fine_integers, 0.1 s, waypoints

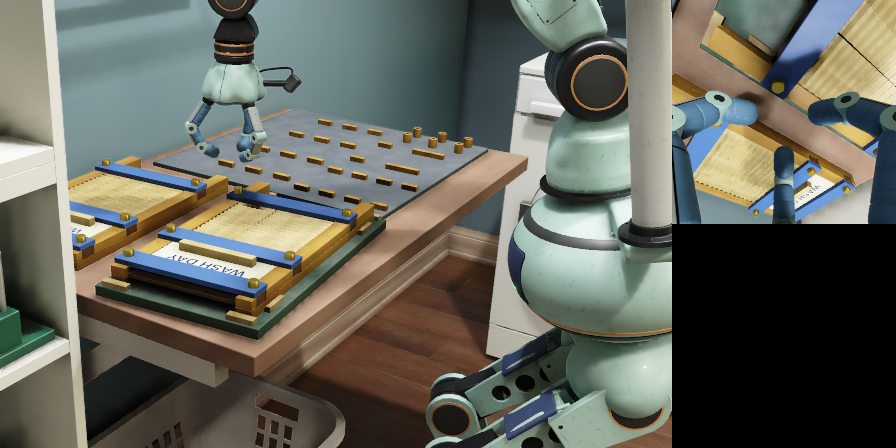R 487 55 115, 0 1 -100, 18 98 1, 44, tips 0 -31 133, 25 15 134, -26 15 133. Base. Camera 148 1351 550, 12 -92 -38, -99 -15 4
48713,5485,11519,2874,31248,157,4363,0,-3076,13340,2538,1453,13367,-2553,1468,13338,0,0,0

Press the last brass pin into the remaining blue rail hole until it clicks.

51358,9962,15821,2847,31241,33,5121,0,-3386,13436,2833,1629,13376,-2942,1725,13444,8,-5,2
